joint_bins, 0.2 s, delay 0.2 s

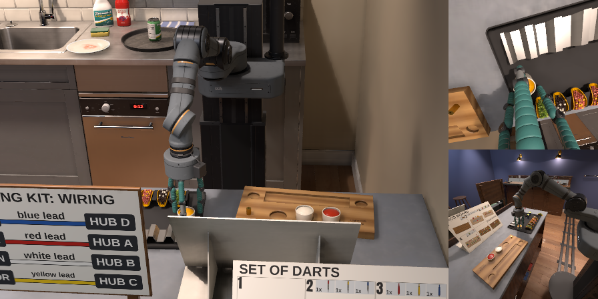R joints 12 -6 57 84 -11 46 -48, 645 -74 913, 0 1 -100, 50 -87 -1, 69. Torso joints 863. Base. Camera 2099 204 1917, -87 -10 -48, -10 100 -3

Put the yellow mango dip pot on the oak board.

128 128 128 128 128 128 128 91 128 128 128 128
